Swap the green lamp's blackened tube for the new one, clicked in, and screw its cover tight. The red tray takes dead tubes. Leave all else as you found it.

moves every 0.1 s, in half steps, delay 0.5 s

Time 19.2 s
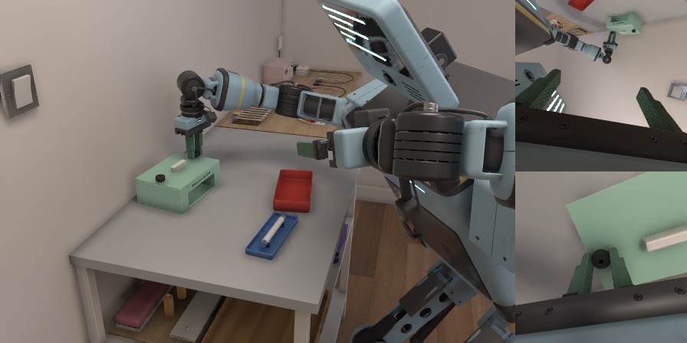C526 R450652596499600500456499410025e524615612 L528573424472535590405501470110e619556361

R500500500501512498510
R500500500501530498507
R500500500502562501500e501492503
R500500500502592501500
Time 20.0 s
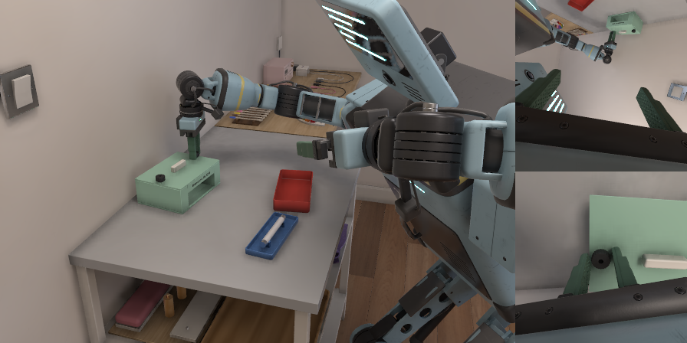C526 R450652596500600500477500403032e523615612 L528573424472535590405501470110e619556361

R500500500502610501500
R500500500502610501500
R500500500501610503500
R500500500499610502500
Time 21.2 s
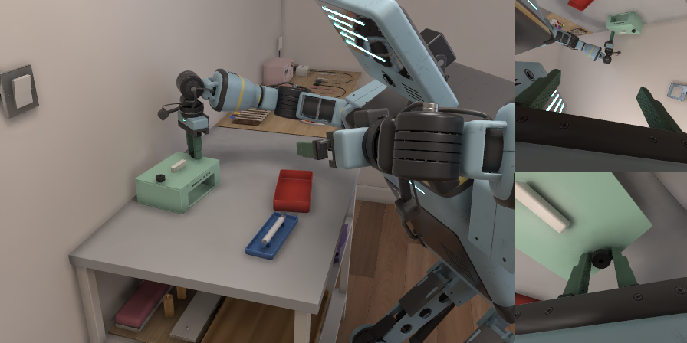C526 R450652596500600500466500594032e523616612 L528573424472535590405501470110e619556361

R500500500502610501500
R500498500502610501500
R500500500500610500500
R500500500500610500500
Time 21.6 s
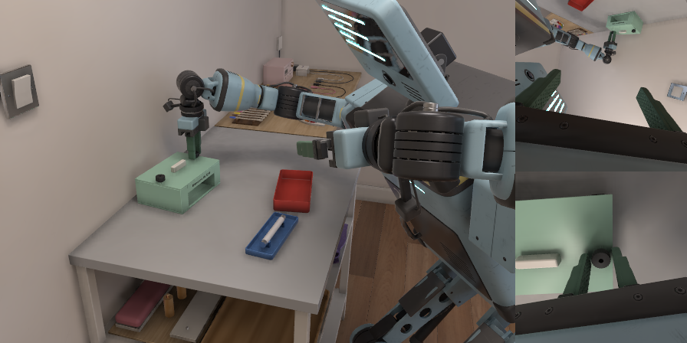C526 R450652596500600500538500593032e523616612 L528573424472535590405501470110e619556361

R500500500500610500500e502498501
R500500500500610500500
R500500500502610501500
R500502500502602501500
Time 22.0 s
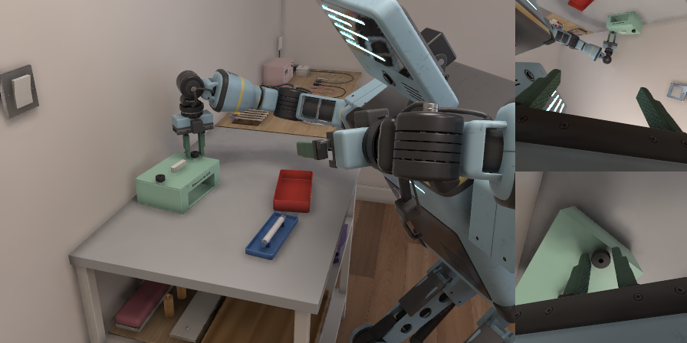C526 R450652596500600500594500534032e523617612 L528573424472535590405501470110e619556361

R500500500500562500500
R500500500500522500500
hold
hold
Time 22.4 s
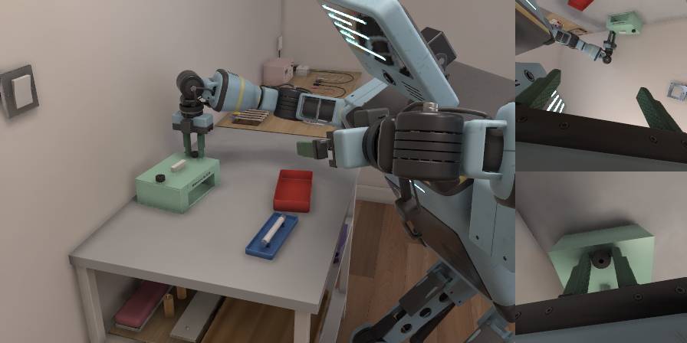C526 R450652596500600500588500453032e523617611 L528573424472535590405501470110e619556361

R500500500500488500468
R500500500500472500500
R500500500498438499500
R500500500498406499500
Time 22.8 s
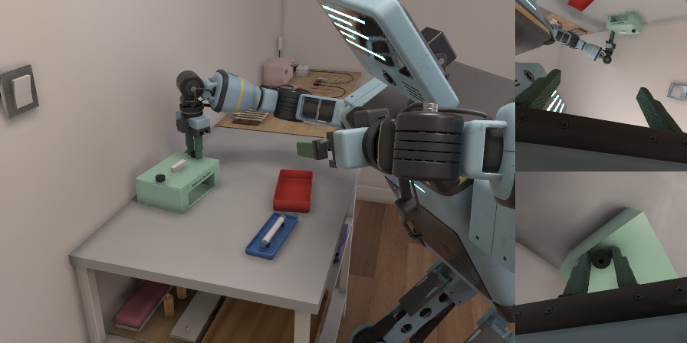C526 R450652596500600500564500423032e523618611 L528573424472535590405501470110e619556361

R500500500500394500500
R500500500500392500500
R500500500498390499500
R500500500498390499500
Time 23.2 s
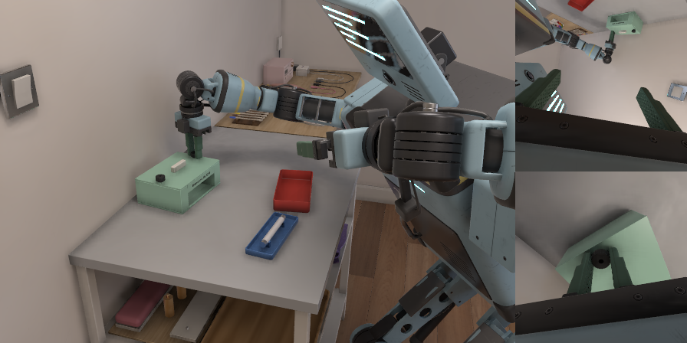C526 R450652596500600500576500435024e523618611 L528573424472535590405501470110e619556361

R500500500500390500500
R500500500500390500500
R500500500500390500500
R500500500501390498500
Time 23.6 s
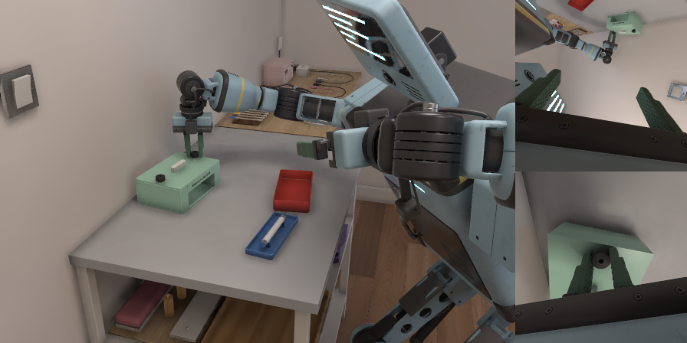C526 R450652596500600500598500519024e523617612 L528573424472535590405501470110e619556361

R500500500501388498500
R500500500500388500500
R500500500500390500500
R500500500500390500500
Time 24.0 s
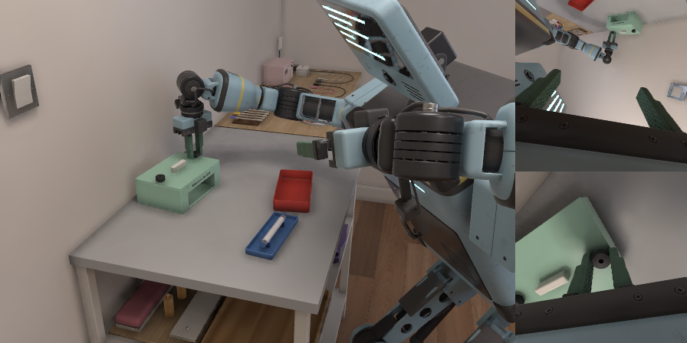C526 R450652596500600500561500580024e523617612 L528573424472535590405501470110e619556361

R500500500500390500500e499492502
R500500500499390497500
R500500500499390497500
R500500500500390500500
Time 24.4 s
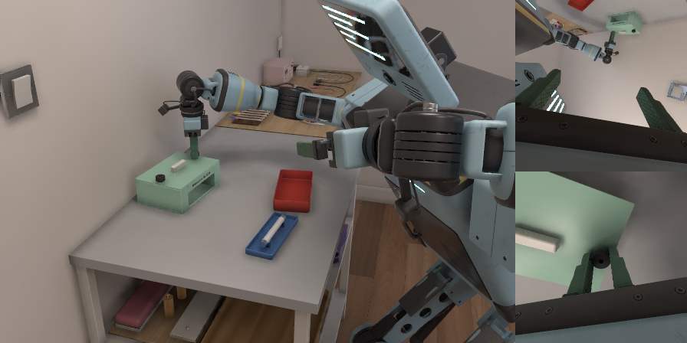C526 R450652596500600500481500598024e523617612 L528573424472535590405501470110e619556361

R500500500498390499500
R500500500499390497500
R500500500501390498500
R500500500500390500500
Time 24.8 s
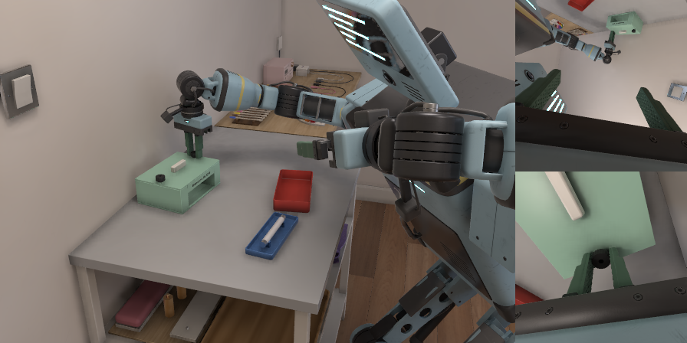C526 R450652596500600500415500552024e523616612 L528573424472535590405501470110e619556361

R500500500501390498500
R500500500501390498500
R500500500500390500500
R500500500500398500500
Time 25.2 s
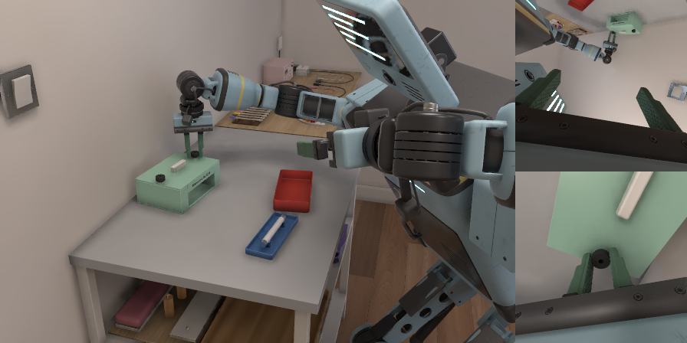C526 R450652596500600500404500472024e523615612 L528573424472535590405501470110e619556361

R500500500501436498500
hold
R500500500500496500500
hold
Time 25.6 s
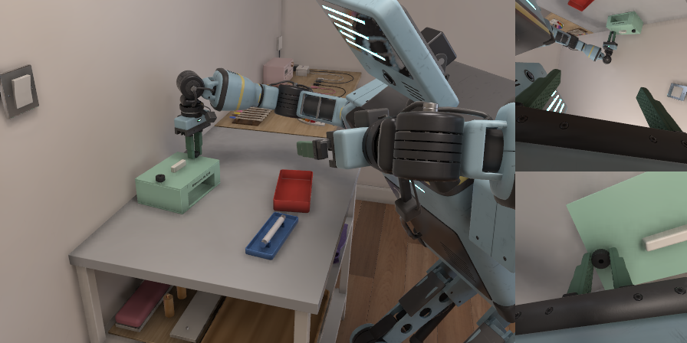C526 R450652596500600500456500410024e523615612 L528573424472535590405501470110e619556361

hold
R500500500500512500510
R500500500500528500508
R500500500500562500500
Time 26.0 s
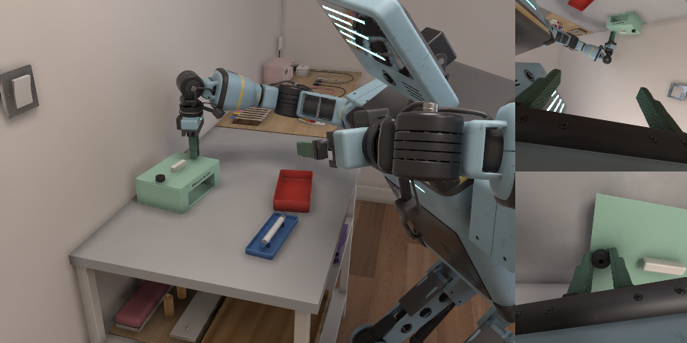C526 R450652596500600500493500400024e523615612 L528573424472535590405501470110e619556361

R500500500500592500500e501492503
R500498500500606500500
R499498502500610500500
R500500500500610500500
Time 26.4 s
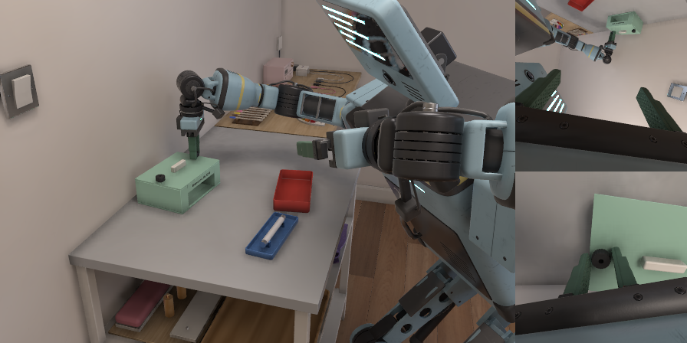C526 R450652596500600500487500401033e523615612 L528573424472535590405501470110e619556361

R500500500502610501500
R500500500502610501500
R500500500500610500500
R500500500500610500500
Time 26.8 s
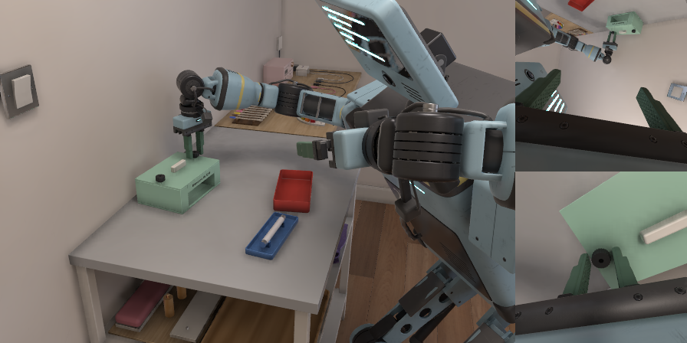C526 R450651596500600500427500431032e523614612 L528573424472535590405501470110e619556361

R500500500500610500500
R500500500502610501500
R500500500502610501500
R500500500499610502500
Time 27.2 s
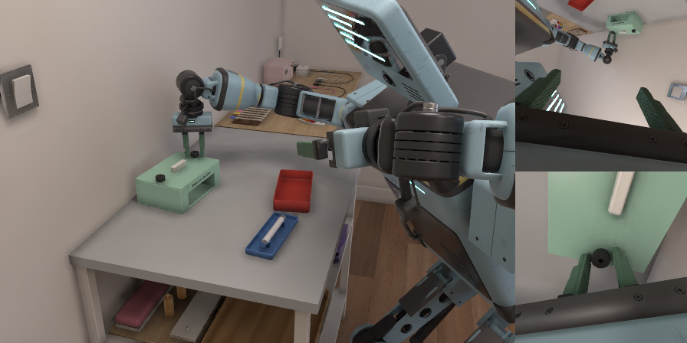C526 R450652596500600500400500508032e523615612 L528573424472535590405501470110e619556361

R500500500499610502500
R502500501500610500500
R500502500501610498500
R500500500502610501500
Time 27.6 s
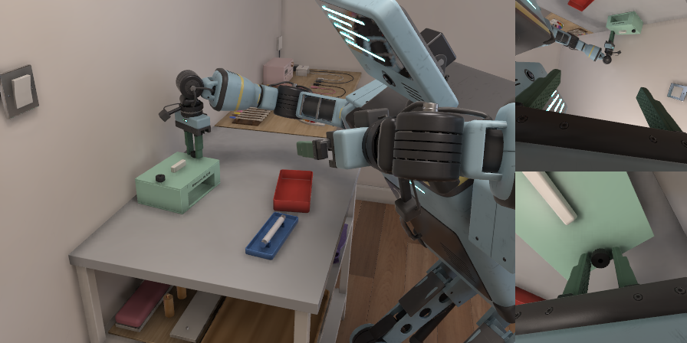C526 R450652596500600500439500579032e523616612 L528573424472535590405501470110e619556361

R500500500502610501500e501494503
R500500500500610500500
R500498500500610500500
R500500500500610500500
